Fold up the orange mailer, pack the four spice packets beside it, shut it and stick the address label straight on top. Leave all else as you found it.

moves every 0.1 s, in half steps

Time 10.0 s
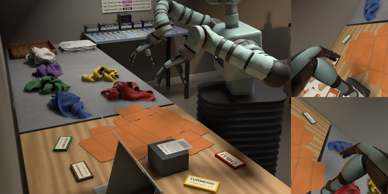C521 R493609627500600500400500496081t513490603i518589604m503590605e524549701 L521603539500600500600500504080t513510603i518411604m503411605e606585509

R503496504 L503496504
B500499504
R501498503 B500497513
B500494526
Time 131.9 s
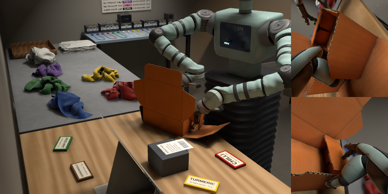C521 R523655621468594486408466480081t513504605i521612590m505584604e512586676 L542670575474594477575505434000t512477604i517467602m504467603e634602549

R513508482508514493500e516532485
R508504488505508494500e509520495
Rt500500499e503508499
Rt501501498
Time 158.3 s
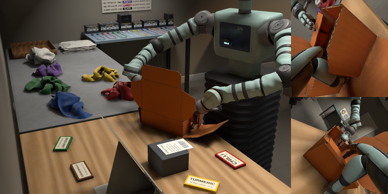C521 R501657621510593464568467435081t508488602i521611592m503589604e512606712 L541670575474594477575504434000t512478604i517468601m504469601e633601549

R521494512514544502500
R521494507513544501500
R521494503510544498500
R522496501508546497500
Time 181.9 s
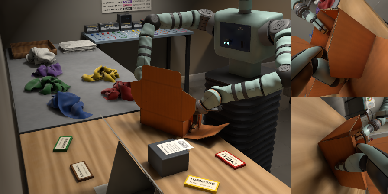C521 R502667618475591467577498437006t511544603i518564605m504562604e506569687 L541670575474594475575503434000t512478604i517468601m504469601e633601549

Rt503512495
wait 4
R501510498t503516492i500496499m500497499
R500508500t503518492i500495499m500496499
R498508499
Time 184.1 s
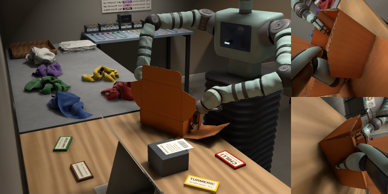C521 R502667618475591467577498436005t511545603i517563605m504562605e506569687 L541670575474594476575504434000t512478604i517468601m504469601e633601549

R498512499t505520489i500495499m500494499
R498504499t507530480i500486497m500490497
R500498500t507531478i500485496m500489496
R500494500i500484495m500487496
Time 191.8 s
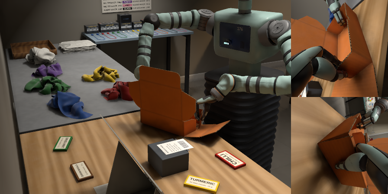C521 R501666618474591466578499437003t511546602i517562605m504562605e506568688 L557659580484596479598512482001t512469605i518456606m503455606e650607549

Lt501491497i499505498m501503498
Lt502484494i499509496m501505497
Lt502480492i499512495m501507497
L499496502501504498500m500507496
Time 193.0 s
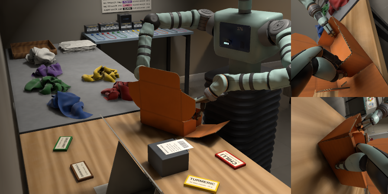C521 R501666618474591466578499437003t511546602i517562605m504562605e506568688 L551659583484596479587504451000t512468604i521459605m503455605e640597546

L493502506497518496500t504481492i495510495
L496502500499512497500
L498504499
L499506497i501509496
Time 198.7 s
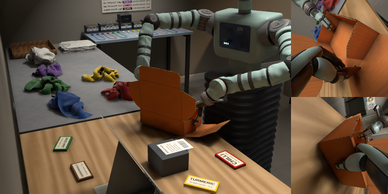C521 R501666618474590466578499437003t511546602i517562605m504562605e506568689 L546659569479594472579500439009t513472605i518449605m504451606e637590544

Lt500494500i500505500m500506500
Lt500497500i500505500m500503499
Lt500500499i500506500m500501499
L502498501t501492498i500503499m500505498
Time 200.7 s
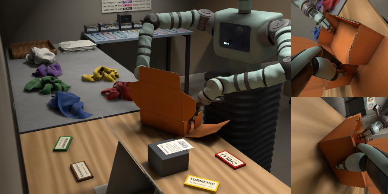C521 R501666618474591466578499437003t512546602i518562605m504562605e506568689 L544660573479594472579500439000t512466604i516456604m501457606e634592545

L502506505
L503506504
L503504504
hold
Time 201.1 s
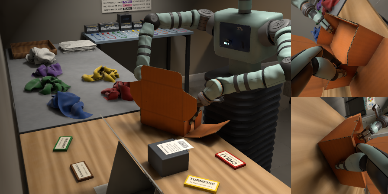C521 R501666618474591466578499437003t511546603i518562605m504562605e506568688 L544661573479594472579500439000t512466604i516455604m501457605e634593546

R502496501
hold
Lt502476488i501515493
hold
Rt504527483i500486497m500487496
R502502501t503523486i500489497m500489496
R502510501t502521488i500491498
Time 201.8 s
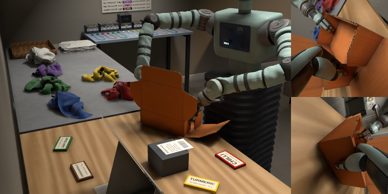C521 R501666618474591466578499437003t512546603i518562605m504562605e506568688 L544661574479594472579500439000t512465604i515455605m501457605e634593546

R502512501t501519490i499493499m500490497
R502514501t501518491i500495499m500492498
R502516501t501517492 Lt502477489m503511494
R499518502t505519490i500496499m499493498
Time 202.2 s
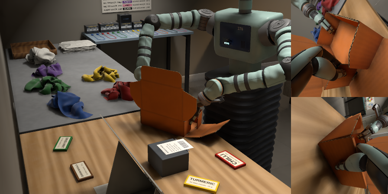C521 R502667618475591466578498437004t510545603i518561605m504562605e506569688 L544661574479594472579500439000t511465604i515455605m502456606e634593546

Rt505519491
Rt505518491i499497500m500494499 Lt501477489m499510495
hold
hold
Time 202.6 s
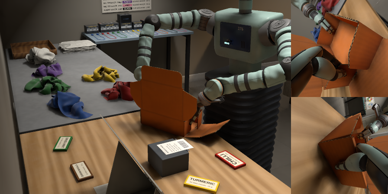C521 R502667618475591466578498437004t511545603i517562605m504562605e506570688 L544661574479594472579500439000t511466604i515456605m503456606e634593546

hold
R500514500 L499498497t501482493i502512495m502508496
R502512501 L497496496t500494498i501504499m501503499
R502510501 L496492498t500501500i499500500m500499500
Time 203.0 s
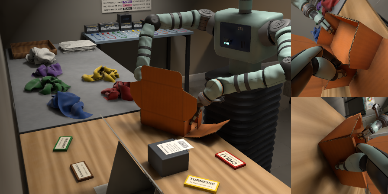C521 R501667618475591466578498437004t511545603i517562605m504562605e506569688 L544661574479594472579500439000t511466605i517455605m503456606e634593546

Rt504517492 L499488497i499499500m499499500
R502508501 L502484496t499501499i499498499m499498499
L504480497t499502499i499498499m500498499
L504470495t500505500i499494500m500493500
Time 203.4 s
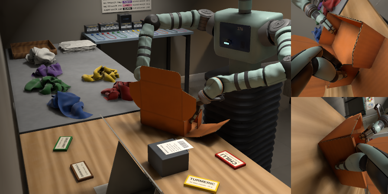C521 R501667618475591466578498437005t511545603i517562605m504562605e506569688 L544658573479594472579500439002t511469604i515453604m502454605e635591545

L504458495t501511500i501488501m500488500
L502448496501498498500i502489501m501489500
L501442498504492500500t501507500i502494501
L504456500510476502500t501503500i502498500
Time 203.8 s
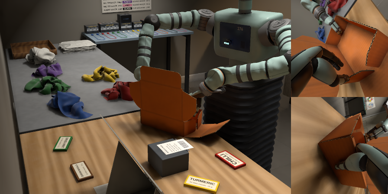C521 R501667618475591466578498437005t511545603i517562605m504562605e506569688 L544648572479594473581501441024t512479604i516442605m503442605e636584543

L511472501515460505500
L521482503519452507500
L528486506521450507500
L533490509521452507500
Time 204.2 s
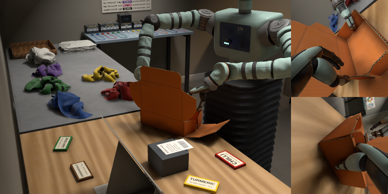C521 R501667618475591466578498437005t511545603i517562605m504562605e506569688 L548644573483596479594509467025t512480604i517442605m503441605e643589543

L535492510517454506500
L523496506512472503500
L507498503504490502500
hold
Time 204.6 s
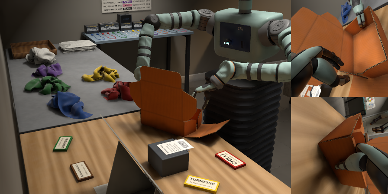C521 R501667618475591466578498437005t511545603i517562605m504562605e506569688 L554643574485598485599515494025t512480604i517441605m503441605e648593544

hold
hold
hold
L510514478487516500500
L519532458472530503500
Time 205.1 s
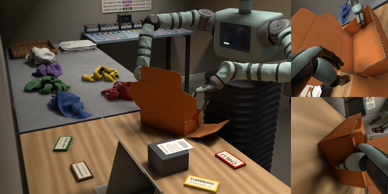C521 R501667618475591466578498437005t511545603i517562605m504562605e506569688 L554644572484597481598514489025t512480604i517441605m503441605e649592543

L518544466473528505500
L508550484480520504500
L500550496488512501500
L492546503
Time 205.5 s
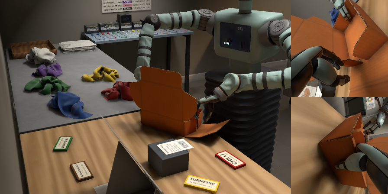C521 R502667618475591466578498437005t511545603i517562605m504562605e506569688 L556655567477593470595514471025t512480604i517441605m503441605e652596544

L477528516
L464508530e458520509
L458498533
L453496531
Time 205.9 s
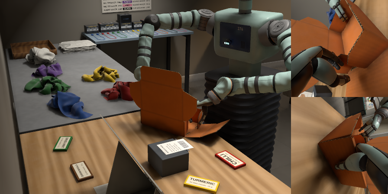C521 R502667618475591466578498437005t511545603i517562605m504562605e506569688 L550659571477593470595514471025t512480604i517442605m503442605e645601547

L453498520
L458498509
L462496500
L468496494
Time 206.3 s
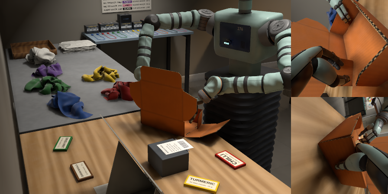C521 R502667618475591466578498437005t511545603i517562605m504562605e506569688 L539659575478593470595513471025t512480604i517442605m503442605e636603549

L474498490
L479498488
L489498490m501499500
hold
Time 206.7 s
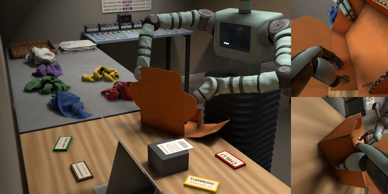C521 R502667618475591466578498437005t511545603i517562605m504562605e506569688 L535659573477593470595514471025t512480604i517442605m504443605e632602550

Lm500498500
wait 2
Lm499498501
hold
Lm499497501
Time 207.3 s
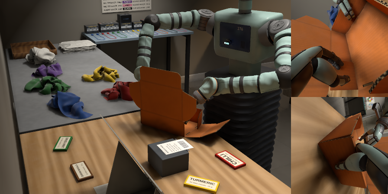C521 R502667618475591466578498437005t511545603i517562605m504562605e506569688 L535659572477593470595514471025t512480604i517442605m504442605e632602550

L505494504
L513486510
L524476511
L533466511
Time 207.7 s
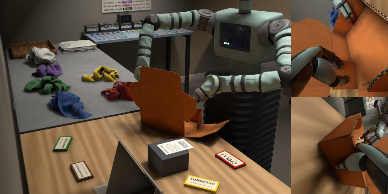C521 R502667618475591466578498437005t511545603i517562605m504562605e506569688 L538656574477592470595514471026t512480604i517441605m503440606e634602549

L540454508m500501500
L540446505
L523464502
L508488502m500501500
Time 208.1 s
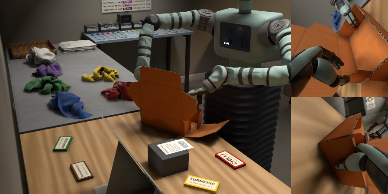C521 R502667618475591466578498437005t511545603i517562605m504562605e506569688 L545647575477592470595514471026t512480604i517441605m503440606e640596546

hold
hold
hold
hold
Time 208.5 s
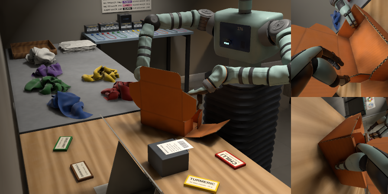C521 R502667618475591466578498437005t511545603i517562605m504562605e506569688 L545647575477593470595514471026t512480604i517441605m503441606e640596546

L500498500
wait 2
L534496503509476500500t500503500i500497500m500497500e522508499
L567494507520454500500t500509500i500491500m500492500
L573494510522448501500t500514500i500486500m500487500
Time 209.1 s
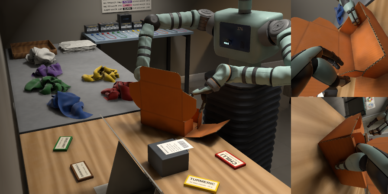C521 R502667618475591466578498437005t511545603i517562605m504562605e506569688 L552646576482595473598515489032t512483604i517438605m503438606e646598546

L566496511522446501500m500489500
L552498511522446501500
L539498511522446501500
L525502512519444502500
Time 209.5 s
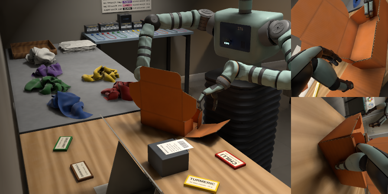C521 R502667618475591466578498437005t511545603i517562605m504562605e506569688 L564646578490598484594515531054t512494604i517427605m503427606e651606548

L515512511514444502500e478554529
L507534514509444504500e473568543
L501552518505444504500e474582561
L494546522502454505500e474574565
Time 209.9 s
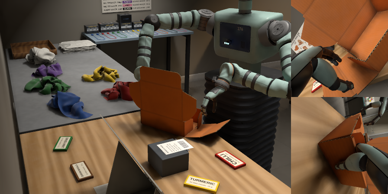C521 R502667618475591466578498437005t511545603i517562605m504562605e506569688 L566653581492599489573513568054t512494604i517427605m503427606e647620558

L486530525500466504500e470560559
L469516528501480503500e458540547
L454508532e446522536
L453502535e445512532
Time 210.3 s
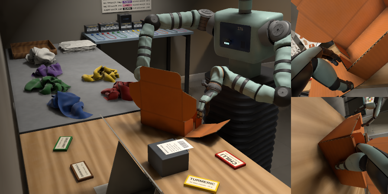C521 R502667618475591466578498437005t511545603i517562605m504562605e506569688 L560658587492599489560513579054t512494604i517427605m503427606e638630569

L460498539i501500500e452510533
L471498539e461510532
L480498539e470512530
L487496538e477512531
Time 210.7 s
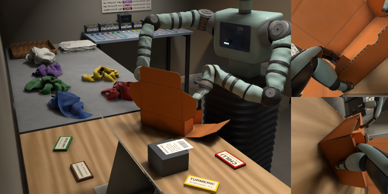C521 R502667618475591466578498437005t511545603i517562605m504563605e506569688 L553658596492599489560514579054t512494604i518427605m503427606e630633576

L494496537e482512529
L502498534e490512526
L506498529e498512523
L507498519e500506513
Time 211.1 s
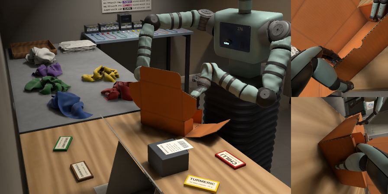C521 R502667618475591466578498437005t511545603i517562605m504563605e506569688 L552658603492599489560514579055t512494604i518426605m503427606e628636582

L506498507
hold
L500498500
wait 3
Li499501500
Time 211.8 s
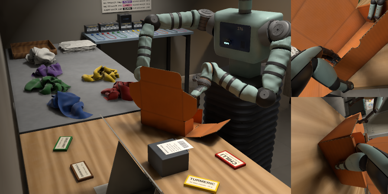C521 R502667618475591466578498437005t511545603i517562605m504563605e506569688 L553658604492599489560514579055t512494604i518426605m503427606e628636583

L500496496i499502501
L497492488
L495480478
L496468470
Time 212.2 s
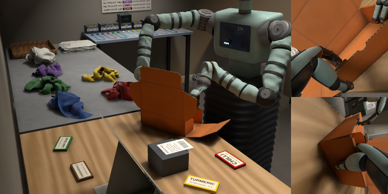C521 R502667618475591466578498437005t511545603i517562605m504563605e506569688 L552655601492599489560514579054t512494604i517428606m503427606e628635581

L504450469
L512438470500502500500i501499499e502496490
L520442461499512497500e514480460
L530452445497526496500
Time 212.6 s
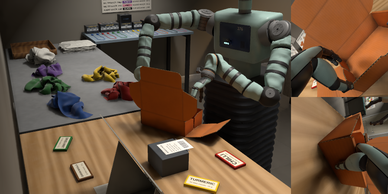C521 R502667618475591466578498437005t511545603i517563605m504563605e506569688 L554645594492599489564513576054t512494604i518428605m503427606e629633577

L543460427495532496500
L551468422497532496500
L534480450499520497500
hold
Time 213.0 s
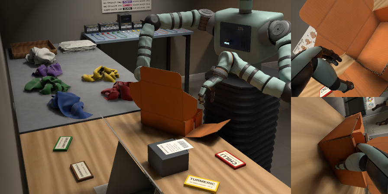C521 R502667618475591466578498437005t511545603i517562605m504563605e506569688 L563638579492599489579513560054t512494604i518427605m503427606e643621559

R499510502
hold
L507500494502502501500
L546502458509508509500
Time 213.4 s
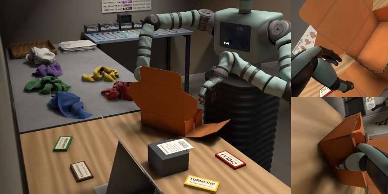C521 R502667618475591466578498437005t511545603i517563605m504563605e506569688 L563638579492599489579513560054t512494604i518427605m503427606e645620558

L583506422516516518500
L592510417519520522500
L582512428520520523500e665396497
L562516447520520523500
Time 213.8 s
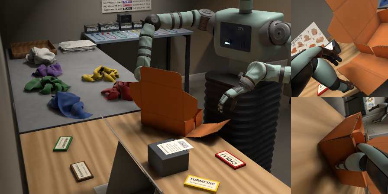C521 R502667618475591466578498437005t511545603i517562605m504563605e506569688 L582641562475597507585518550054t512494604i518427605m503427606e682602552

L544524463520516523500
L532544475521502521500
L523564484524490520500
Rt504516493m500492498 L516570490523486517500
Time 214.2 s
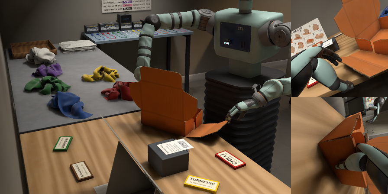C521 R502667618475591466578498437005t511545603i517562605m504563605e506569688 L588652557460589523581523553054t512494604i518427605m503427606e695598558

L508564497520486514500
L490546511512492508500
L475524521
L479508517500498500500
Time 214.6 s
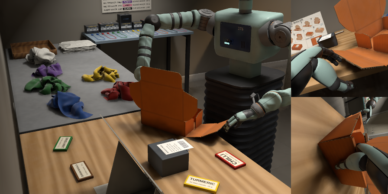C521 R502667618475591466578498437005t511545603i517562605m504563605e506569688 L586661559455585527578522559054t512494604i518427605m503427606e695610564

L490500507
hold
hold
L489480508494510508500
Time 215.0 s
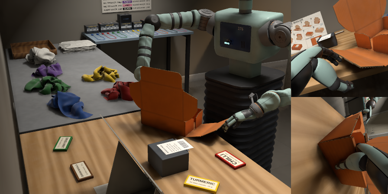C521 R502667618475591466578498437005t511545603i517562605m504563605e506569688 L585661560454585527578523559054t512494604i518427605m503427606e694612565

L477464516488520516500
L472464518481528522500
L471470515477532527500
L469478514475536530500
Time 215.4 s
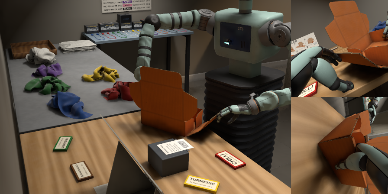C521 R502667618475591466578498437005t511545603i517562605m504563605e506569688 L578654563445580525582545536054t512494604i518427605m503427606e692609561

L470484512475538530500
L468488512471536529500
L464490512468536527500
L460492515468536527500
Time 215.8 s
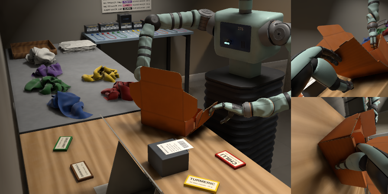C521 R502667618475591466578498437005t511545603i517562605m504563605e506569688 L572651566436573525576565504054t512494604i518427605m503427606e683606555

L457496517468534525500
L450496521468532521500i499499500
L444496525471530515500
L445498528475526511500
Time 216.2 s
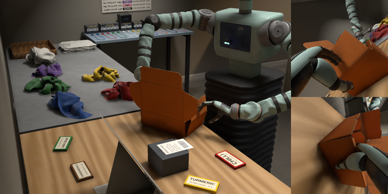C521 R502667618475591466578498437005t511545603i517562605m504563605e506569688 L559651571430567525559574467054t512494604i517427605m503427606e670608551

L448500531478518505500
L454506532483506499500
L461512531487498494500i501500501
L470514526481494489500
